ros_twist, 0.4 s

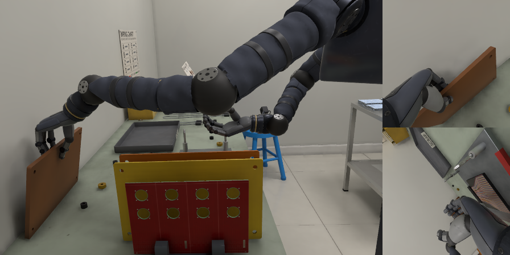R 448 164 195, 54 54 65, 65 23 -73, 46, tips 15 17 124, 21 78 126, 4 78 125, -13 78 121, -27 80 110. L 623 633 160, 15 12 -98, -85 -49 -20, 4, tips 16 -33 124, 21 -52 125, 4 -50 124, -13 -48 121, -27 -50 109. Base. Camera -166 980 448, 63 -72 -29, -76 -65 -5

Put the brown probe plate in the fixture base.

right_twist: {linear: {x: 0.000, y: 0.000, z: 0.000}, angular: {x: 0.00, y: 0.00, z: 0.00}}
right_gripper: {position: 0.046}
right_thumb: {thumb_x: 0.000, thumb_y: 0.000, thumb_z: 0.000}
right_index: {index_x: 0.000, index_y: 0.000, index_z: 0.000}
right_middle: {middle_x: 0.000, middle_y: 0.000, middle_z: 0.000}
right_ring: {ring_x: 0.000, ring_y: 0.000, ring_z: 0.000}
right_little: {little_x: 0.000, little_y: 0.000, little_z: 0.000}
left_twist: {linear: {x: -0.011, y: -0.012, z: 0.057}, angular: {x: -0.09, y: 0.11, z: -0.02}}
left_gripper: {position: 0.000}
left_thumb: {thumb_x: 0.000, thumb_y: 0.000, thumb_z: 0.000}
left_index: {index_x: -0.001, index_y: 0.002, index_z: -0.003}
left_middle: {middle_x: 0.000, middle_y: 0.000, middle_z: 0.000}
left_ring: {ring_x: 0.000, ring_y: 0.000, ring_z: 0.000}
left_little: {little_x: 0.000, little_y: 0.000, little_z: 0.000}
cmd_vel: {linear: {x: 0.000, y: 0.000}, angular: {z: 0.000}}
